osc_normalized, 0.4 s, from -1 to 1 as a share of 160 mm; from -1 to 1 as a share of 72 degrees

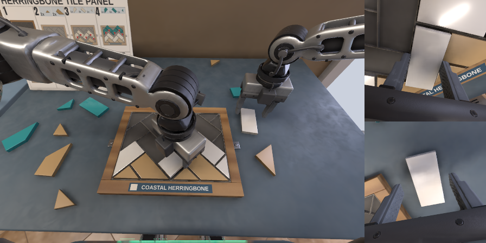R 431 -219 42, 0 0 -100, -19 -98 0, 72. L 280 9 45, 0 -1 -100, -72 -69 1, 47. Base. Head 0 53. Camera 114 0 405, 61 0 -80, 0 -100 0

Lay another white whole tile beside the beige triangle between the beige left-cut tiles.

[-0.050, 0.000, -0.109, 0.000, 0.000, 0.000, -0.31, 0.002, 0.004, -0.050, 0.000, 0.000, 0.000, 0.33, 0.000, 0.000, 0.000, 0.000, 0.000]
